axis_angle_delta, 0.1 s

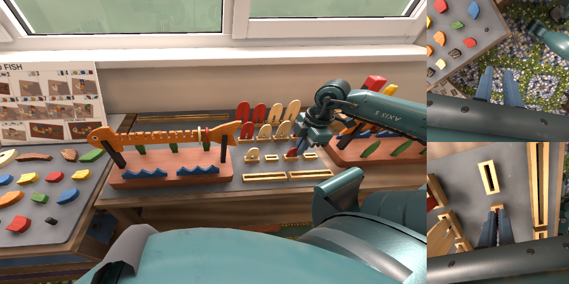R 310 -446 777, 0 0 -100, -94 34 0, 5. L 343 311 990, 1 1 -100, -92 -39 -1, 17. Base. Head -24 45. Camera 104 -33 1173, 65 -29 -71, -41 -91 0

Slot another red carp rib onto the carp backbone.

right position: 0.0 0.0 0.6; rotation: 0.38 0.92 0.13 0.1; gripper: 0.5
base: 0.0 0.0 0.0
head: 0.1 0.0
